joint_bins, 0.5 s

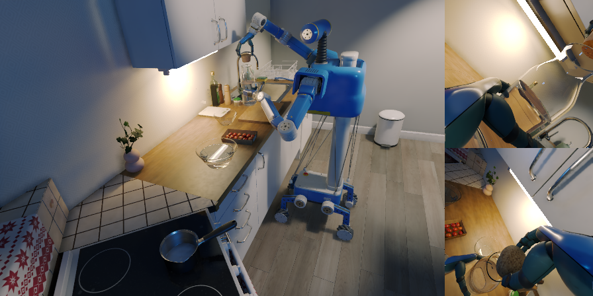R joints 122 29 -59 70 -88 91 -136, 515 136 447, -3 -1 -100, 87 48 -3, 62, tips 15 8 125, 21 85 125, 4 85 125. L joints 6 58 -11 138 24 -27 131, 513 131 220, 34 -94 3, -94 -34 6, 96, tips 9 7 123, 20 -109 123, 2 -102 125. Torso joints 621. Base. Camera -226 1833 825, 44 -74 -50, -88 -45 -11

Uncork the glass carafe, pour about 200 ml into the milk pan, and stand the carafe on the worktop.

117 176 128 184 127 142 165 125 128 128 128 128 128 128 128 128 128 128 128 128 128 128 128 128 219 127 128 128 128 128 128 128 128 128 128 128 128 128
